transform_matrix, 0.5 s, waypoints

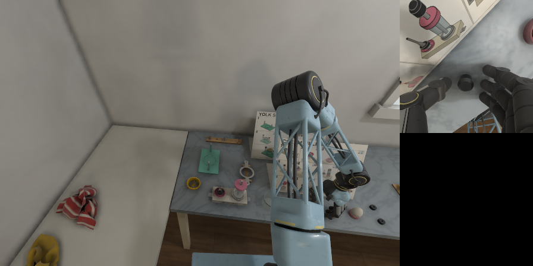R 464 -394 850, -1 1 -100, -79 -62 0, 54, tips 0 -40 176, 30 38 178, 0 37 178, -30 38 178. Base. Camera 23 206 1736, 73 2 -68, 3 -100 0
matrix: 0.617 -0.787 -0.008 0.464 -0.787 -0.617 0.009 -0.394 -0.012 0.001 -1.000 0.850; gripper: 0.054; thumb: 0.000 -0.040 0.176; index: 0.030 0.038 0.178; middle: 0.000 0.037 0.178; ring: -0.030 0.038 0.178
base: 0.000 0.000 0.000

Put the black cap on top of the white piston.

matrix: 0.617 -0.787 -0.006 0.464 -0.787 -0.617 0.007 -0.394 -0.009 0.001 -1.000 0.844; gripper: 0.049; thumb: 0.000 -0.037 0.175; index: 0.030 0.034 0.178; middle: 0.000 0.034 0.178; ring: -0.030 0.034 0.178
